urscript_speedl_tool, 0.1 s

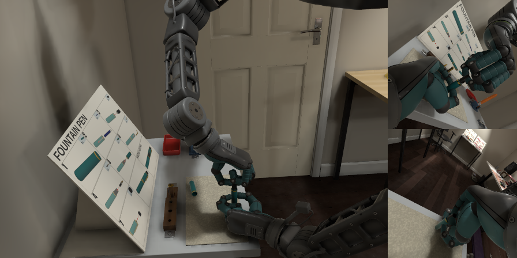R 75 480 641, 3 100 -2, 100 -3 -7, 0, tips 18 34 106, 19 55 108, 6 43 70, -10 40 62. L 69 514 656, -19 0 98, 98 -1 19, 3, tips 18 -33 106, 19 -58 108, 6 -45 63, -10 -43 56. Base. Camera 559, -2 44 90, 100 6 0

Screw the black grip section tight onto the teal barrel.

speedl(in_tool([-0.004, -0.008, -0.001, 0.02, -0.09, 2.08]), a=5) # right
rq_move(255) # right
set_thumb([0.000, 0.000, 0.000]) # right
set_index([0.000, 0.000, 0.000]) # right
set_middle([0.001, 0.001, -0.017]) # right
set_ring([0.000, 0.000, -0.017]) # right
speedl(in_tool([0.000, 0.000, 0.000, 0.00, 0.00, 0.00]), a=5) # left
rq_move(255) # left
set_thumb([0.000, 0.000, 0.000]) # left
set_index([0.000, 0.000, 0.000]) # left
set_middle([0.000, 0.000, 0.000]) # left
set_ring([0.000, 0.000, 0.000]) # left
set_base([0.000, 0.000, 0.00])
